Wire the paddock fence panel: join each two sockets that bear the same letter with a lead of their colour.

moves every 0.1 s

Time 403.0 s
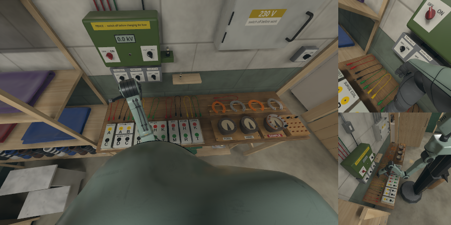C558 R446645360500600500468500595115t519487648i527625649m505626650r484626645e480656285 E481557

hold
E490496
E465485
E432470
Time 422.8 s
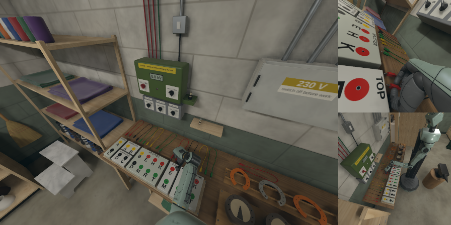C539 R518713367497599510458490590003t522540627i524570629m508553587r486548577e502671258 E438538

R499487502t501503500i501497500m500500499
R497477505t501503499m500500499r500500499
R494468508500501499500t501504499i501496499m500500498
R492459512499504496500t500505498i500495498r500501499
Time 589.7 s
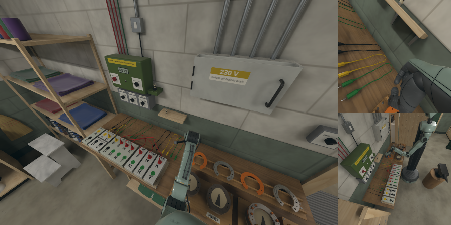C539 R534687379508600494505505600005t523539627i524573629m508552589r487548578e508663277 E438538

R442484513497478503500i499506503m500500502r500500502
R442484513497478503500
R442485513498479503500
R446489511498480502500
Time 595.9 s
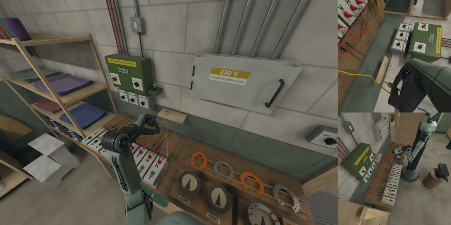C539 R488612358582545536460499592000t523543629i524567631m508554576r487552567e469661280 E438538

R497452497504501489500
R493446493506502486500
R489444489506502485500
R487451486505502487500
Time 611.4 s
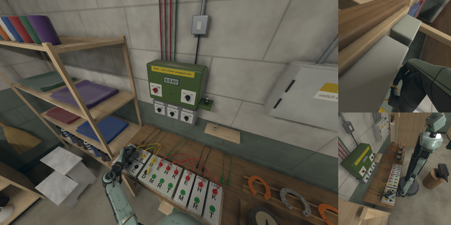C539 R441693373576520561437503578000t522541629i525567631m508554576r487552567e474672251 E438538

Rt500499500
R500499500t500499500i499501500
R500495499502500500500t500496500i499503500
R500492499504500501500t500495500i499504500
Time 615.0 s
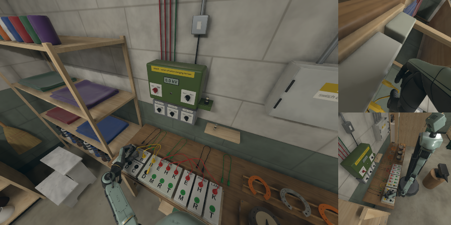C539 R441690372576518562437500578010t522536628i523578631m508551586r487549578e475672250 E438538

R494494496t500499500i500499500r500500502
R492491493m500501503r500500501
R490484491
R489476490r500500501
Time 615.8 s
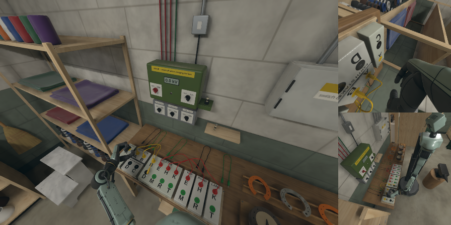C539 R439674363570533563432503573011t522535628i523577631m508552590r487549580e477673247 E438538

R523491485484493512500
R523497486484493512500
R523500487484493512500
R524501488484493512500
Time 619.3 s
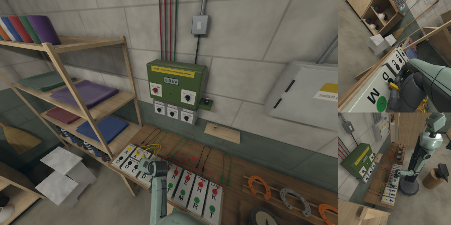C539 R467699338512596527409500541008t522537628i524575631m508552590r487549580e491675235 E438538

Ri500495500
Ri500495500
Ri500495500
Rt500501501i501495500
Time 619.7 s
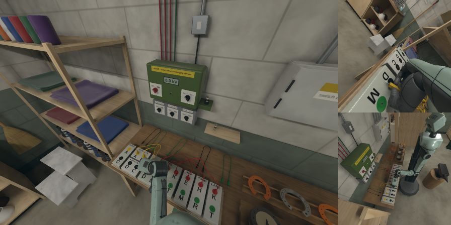C539 R467699338512596527409500541002t522540628i524569631m508552590r487549580e491675235 E438538

Rt500503500i500499499
Rt501504498i501496497m500500499r500500499
R500499500t501505497i501494497m500500497r500500498
R500497500t501505497r500500497
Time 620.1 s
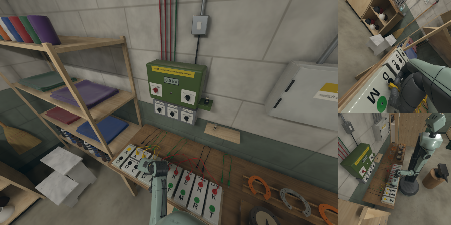C539 R467699338512596527409500541000t522541629i525568630m508553589r487549579e491675235 E438538

R500491500m500500497r500500497
R500485500t500507497i501494497m500500498
R499477501i501493497m500500498r500500498
R498469502501501499500
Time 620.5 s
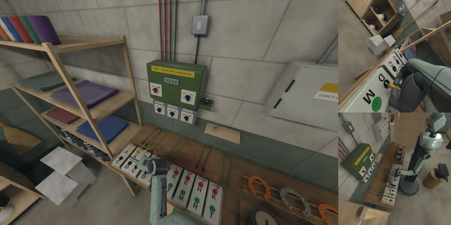C539 R467692338512595527409500541000t522541629i524567631m508553585r487549576e491675238 E438538

R492465507504502496500t501509496i502491495m500500498
R485466513508504494500
R478470519512505491500t502510496i502490495r500501499
R473476523514506489500
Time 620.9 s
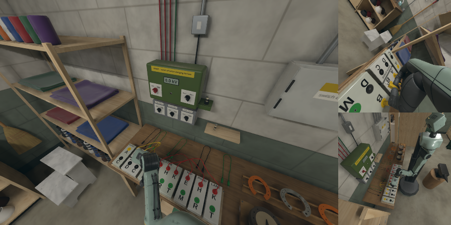C539 R462677344523590537412503547000t522541629i525567631m509553584r487549575e489674245 E438538

R470479525516507488500t502511495i502489494
R469482526517508488500
R469485526517508487500t501512494i502488493m500500499r500500499
R469490528518507487500
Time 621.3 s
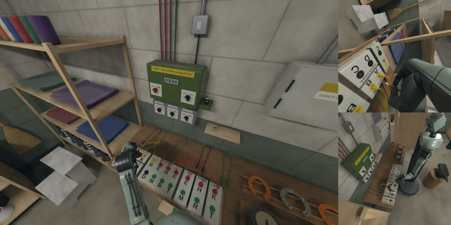C539 R449668356544573552419507559000t522541629i525567632m508553583r487550574e481673251 E438538

R468496528518507487500t501513493i502487492
R469502527517507487500
R471507527517507487500t502515493i503486491m500500499r500500499
R472510526517507487500
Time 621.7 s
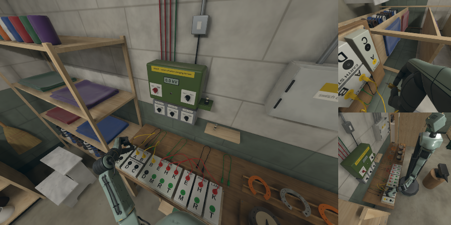C539 R437667369564547561429506570000t522541629i524567632m509553582r487550573e472671255 E438538

R474510524515505489500
R476510522513504490500t502516492i503485490m500500499
R479511521512505490500
R483509517510504492500t502517491i503483489r500500499
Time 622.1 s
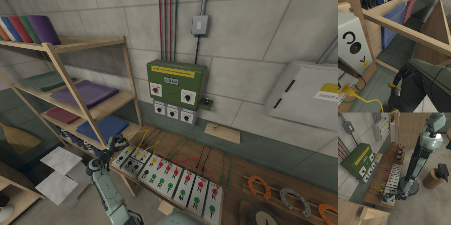C539 R426669379575522562436501577000t522542629i526567632m509553581r487550572e463667261 E438538

R488506512507502495500
R494504507504500497500t503518490i502482488m500500499
hold
hold
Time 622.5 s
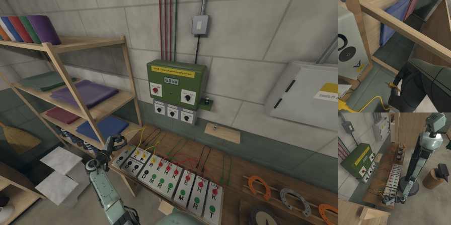C539 R423671382577514562438499578000t522542629i525567632m509553580r487550572e459665264 E438538

Rt503519489i504481487m500500499r500501499
R500501500
Rt503520488i505480486
hold
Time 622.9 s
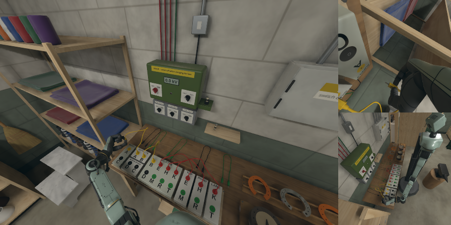C539 R423671382577514562437499578000t523542629i524567632m509553580r487551571e459665263 E438538

Rt503521487i505479485m500501499r500500499
hold
Rt503522487
Rt503523486i505478484m500500499
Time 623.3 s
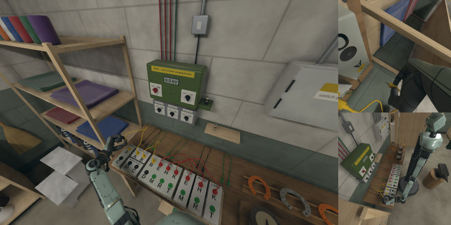C539 R423671382577514562437499578000t523542629i524567632m509554579r487551570e459665263 E438538

hold
Rt503524485i505477483r500500499
hold
Rt503525485i505476482m500500499r500501499
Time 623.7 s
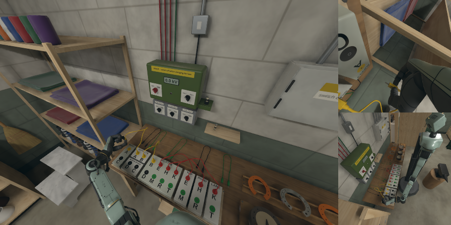C539 R423671382577514562437499578000t523542629i525567632m509553578r487551569e459665263 E438538

hold
Rt504526484i506475481
hold
hold
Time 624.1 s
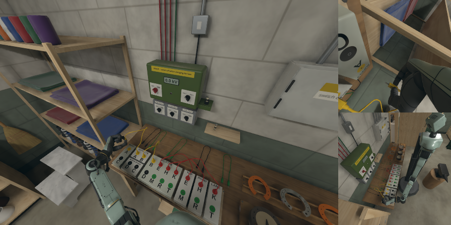C539 R423671382577514562437499578000t522542629i524567632m509553577r487551569e459665263 E438538

Rt504527483i506474480m500500499r500500499
hold
hold
hold
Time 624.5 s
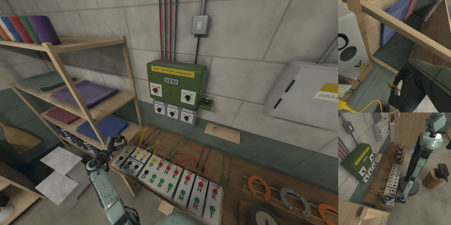C539 R423671382577514562437499578000t522542629i525567632m509553576r487551568e459665263 E438538

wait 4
R500501500
R500506500
R500514500
R500525499
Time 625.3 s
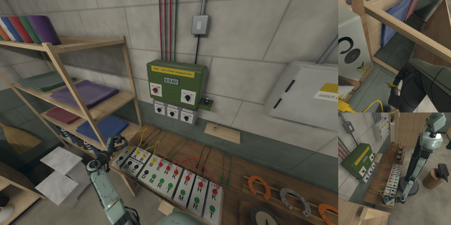C539 R423674382577514562437499578000t522542629i525567632m509553576r487551568e459665263 E438538

R500534499501500500500
R500535499
R499531500501500500500
R499522500
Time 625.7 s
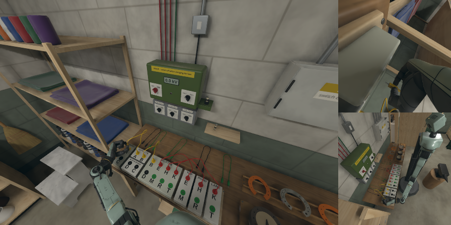C539 R423689382577513562438498578000t522542629i525567632m509553576r487551568e459665264 E438538

R500514500
R500508499
R500504499
R500503500
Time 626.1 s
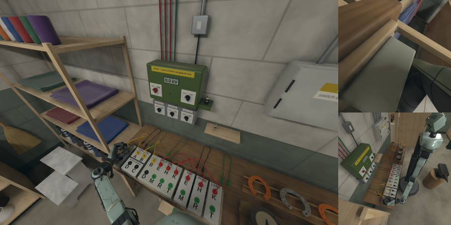C539 R422693382577513562438498578000t522542629i525567632m509553576r487551568e458664264 E438538

hold
hold
hold
R500503500
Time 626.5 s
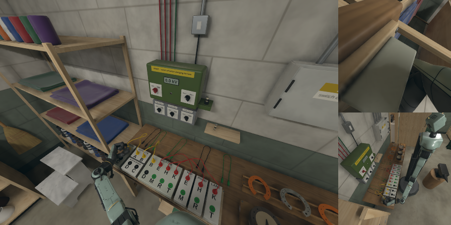C539 R422693382577513562437498578000t522542629i525567632m509553576r487551568e458664264 E438538

R500504500
R500505500
R500505500
hold
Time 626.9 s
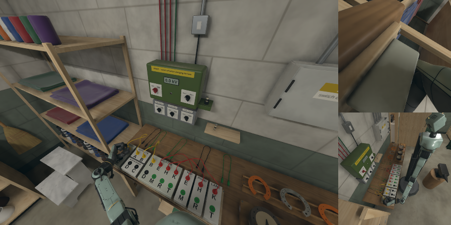C539 R422694382577513562438498578000t522542629i525567632m509553576r487551568e458664265 E438538

R501503500
hold
hold
hold
R500502500t502516491i503484489
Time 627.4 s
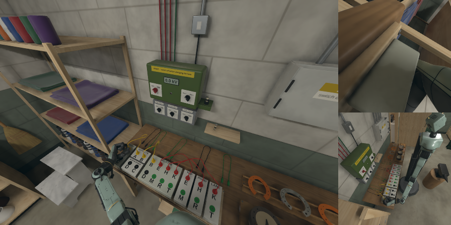C539 R422694382577513562437498578000t522542629i525567632m509553576r487551568e458664265 E438538

R500501500t500502499i500498499
Rt500499500i500501500
hold
R501500500t500499500i500501500
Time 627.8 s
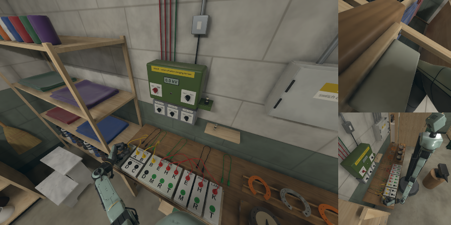C539 R422694382577513562437498578000t522541629i525568632m509553576r487551568e458664265 E438538

R501499500t501498500i500501500
R501495500498501501500t500495500i499505500
R501490500496500502500t500495500
R500487500497500502500t500498500m500500501r500499501
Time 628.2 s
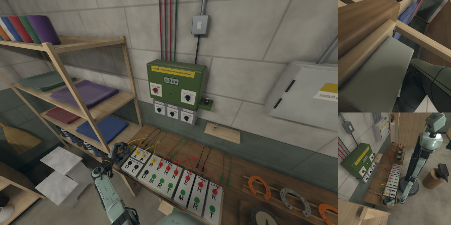C539 R423692382577516562438500578007t522537629i524572632m509553576r487551568e459665264 E438538

R500487500t500502500i500502499m500499506r500498506
R500491500i500500499m499500507r500497508
Rm499500507r500498508
Rt500501500m499500507r500499506
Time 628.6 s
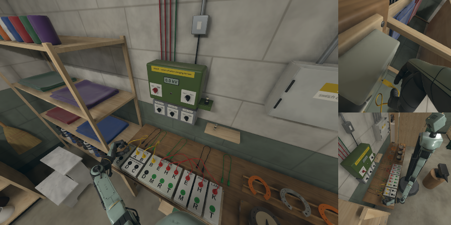C539 R423689382577517561438500578005t522539629i524573631m508553583r487548575e459665264 E438538

Rm500498505r500500504
Rt500501500i500498500m500500504
R499501500t500505500i500494500
R499502500
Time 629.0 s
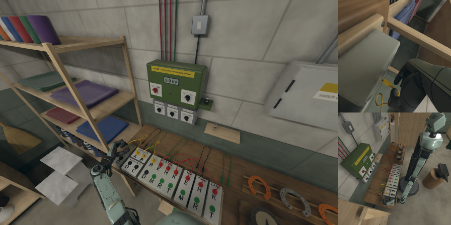C539 R423689382577517561438500578002t522541629i524571631m508552589r487548579e459665264 E438538

R500502500i501494499m500500501
R500502500t500504499i501494499
R500504500
R500507500t500504500
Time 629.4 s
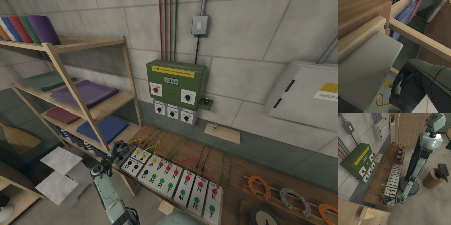C539 R423690382577517561438500578000t522545629i525565631m508552589r487548579e459665264 E438538

R501510500499500500500t501504497i501495497m500500499
R501514500t503514491i503485490m500500497r500500497
R501518500t505523484i506476482m500500496r500500496
R501519499t505526482i506475480m500500496
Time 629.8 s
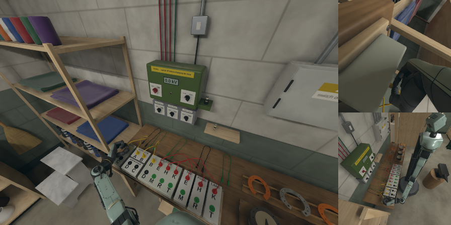C539 R422691383577517561438499578000t522546628i525565631m508552587r487548577e457664266 E438538

R501517500t505527482i506474480m500500496r500500497
Rm500500496r500500497
Rm500500496r500500497
Rm500500496r500501497
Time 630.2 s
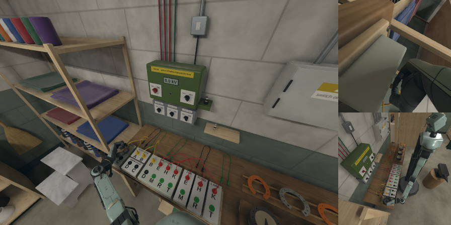C538 R422692383577517561438499578000t521546629i525565632m508552582r487548573e457664266 E438538

Rm500500496r500501497
Rt503516491i504484490m500500499r500500499
R502515501t500502499i500498499m500500502r500499502
R502513501t500499500i500501500
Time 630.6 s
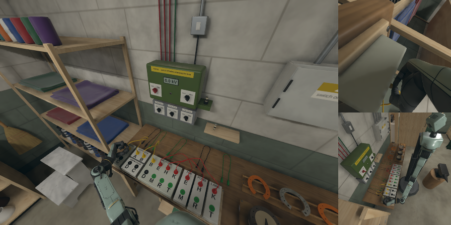C538 R422691383577517561438499578000t521546629i525565632m508552579r487549571e457664266 E438538

R502511500m500500502
R502507500t500498500i500502500
R501503500t500498500
R501500501t500495500i499505500
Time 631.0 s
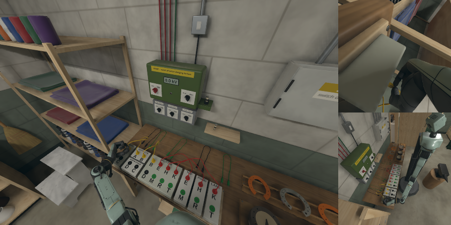C539 R422691382577518561438500578000t521544629i525566631m508552581r487548573e458664264 E438538

R501498501t501493500i499511500m500500503r500500503
R500496500t500491500i498514499m500500506r500500505
R499496498t500494500i499508499m500500506r500500505
R497495497i500502500m500500505
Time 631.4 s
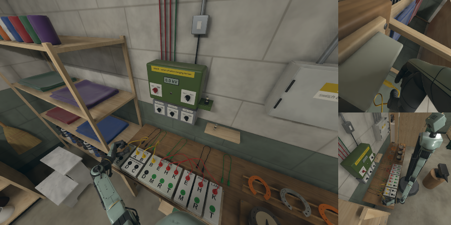C539 R422690382577518561438500578012t522535629i523579630m508552587r487548577e459665264 E438538

R494494495r500500502
R491489493t501500500
R489480491i500499500
R490473492499500501500
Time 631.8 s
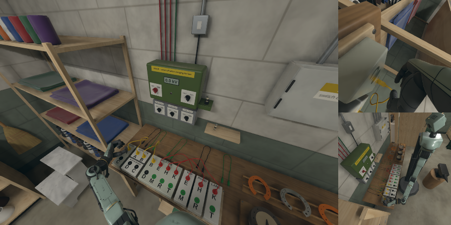C539 R419684379577518561438500578012t522535629i523578631m508552589r487548579e458665263 E438538

R494470497497501504500
R502472505494503509500
R511478515490504515500
R519487522486505520500
